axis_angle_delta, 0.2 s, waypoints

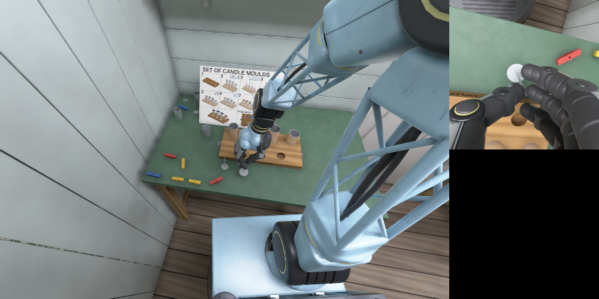R 410 92 107, -9 16 -98, 5 99 16, 0, tips 0 -11 175, 30 5 177, 0 12 179, -30 5 177. Base. Camera 12 200 746, 58 -3 -82, -5 -100 0

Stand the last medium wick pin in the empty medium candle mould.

position: 2.6 -4.1 2.5; rotation: 0.00 0.06 -1.00 2.8; thumb: 0.0 0.4 -0.2; index: 0.0 0.0 0.0; middle: 0.0 -0.5 -0.2; ring: 0.0 0.0 0.0
base: 0.0 0.0 0.0
